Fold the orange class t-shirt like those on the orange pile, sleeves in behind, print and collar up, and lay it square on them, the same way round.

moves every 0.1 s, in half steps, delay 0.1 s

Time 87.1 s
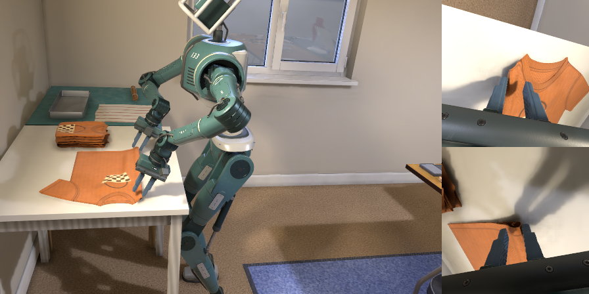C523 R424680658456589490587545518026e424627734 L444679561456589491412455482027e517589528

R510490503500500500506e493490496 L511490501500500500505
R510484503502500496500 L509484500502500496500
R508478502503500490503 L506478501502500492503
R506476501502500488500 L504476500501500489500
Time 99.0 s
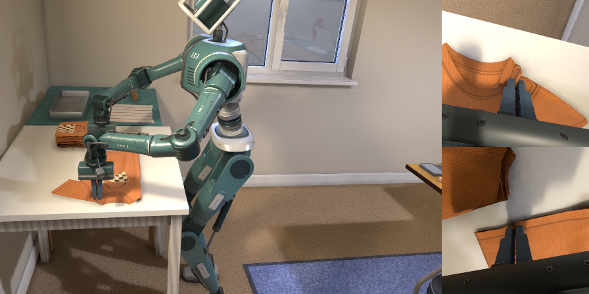C523 R390684649500600500598500522004e416618718 L410684553500600501402500479004e484622540

R505478503 L503478499
R505478503 L504478500
R505478503 L506476501
R505476503 L507474499
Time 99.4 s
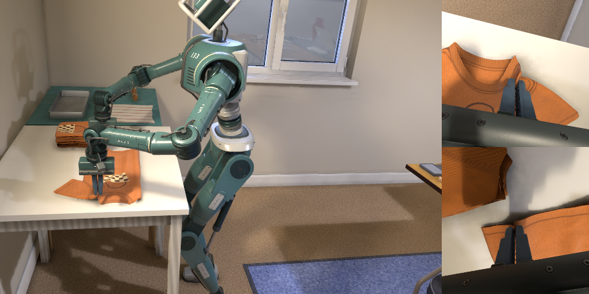C523 R391679650500600500598500522004e416616720 L411679553500600501402500479004e485620539

R508476502 L509476500
R511474501 L510474503
R512472502 L512474502
R512472504 L512472502
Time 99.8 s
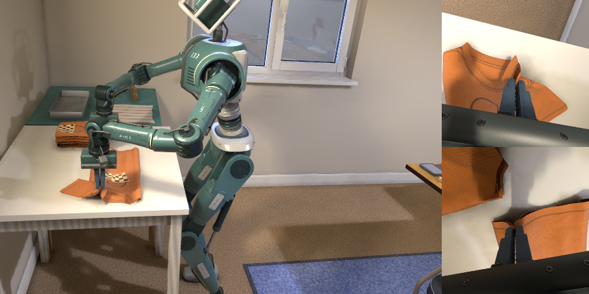C523 R393673650500600500598500522004e415614722 L413672554500600501402500479004e487617537

R514472503 L514472503
R516472504 L514472503
R516472504 L516472504
R516472504 L517472502
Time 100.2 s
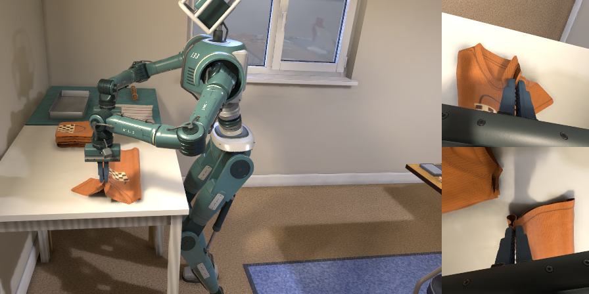C523 R396667651500600500598500522004e414612724 L417666554500600501402500479004e489614535

R518474505 L519472503
R521474504 L521472504
R522474505 L521474504
R522474505 L523474503
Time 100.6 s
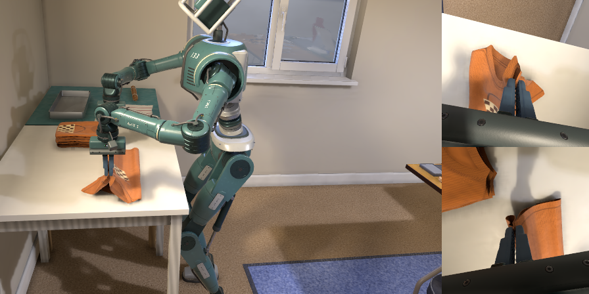C523 R400661652500600500598500522004e414610726 L421660555500600501402500479004e493611533

R522474505 L525474504
R522474505 L524476506
R524476506 L524476506
R526478507 L525476504
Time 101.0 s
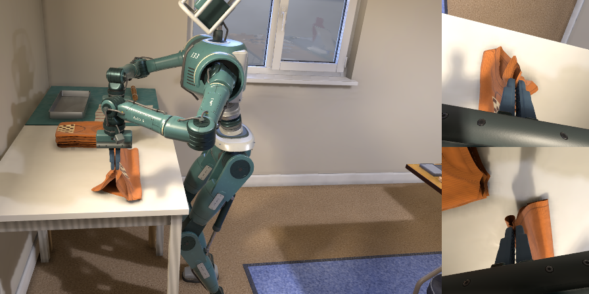C523 R406655653500600500598500522004e413608727 L426654557500600501402500479004e497607531

R527478505 L525478504
R527480505 L527480505
R524482506 L527480505
R524480506e495478506 L527482505
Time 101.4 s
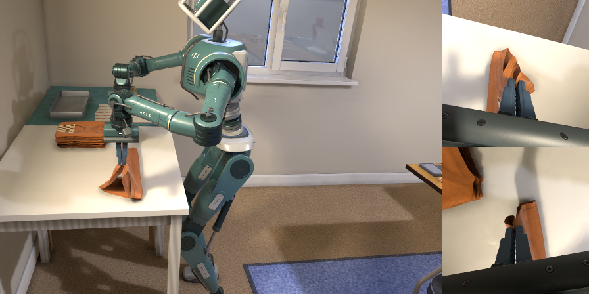C523 R411651654500600500598500522004e413607728 L431650557500600501402500479004e500604530

R524482506e494474508 L525484504
R527484505 L525484504
R525486504 L524484506
R524486506e497484501 L524484506
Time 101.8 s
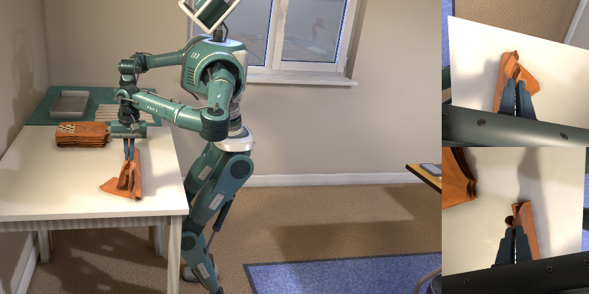C523 R417647655500600500598500522004e412603729 L437646559500600501402500479004e506598528

R524486506e495476504 L522486505499500497500
R522486505e495478504 L522488505
R522490505e497486501 L522490505500500500500
R522490505 L523490503
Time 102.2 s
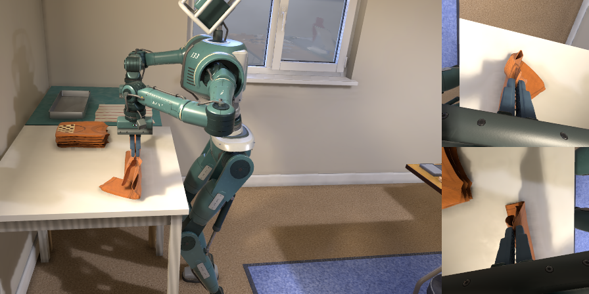C523 R422644657500600500598500522004e411599730 L442643560500600500402500479004e510593527

R520490506 L521490504
R518492505 L518492505
R516494504 L517492502
R514494503 L514494503
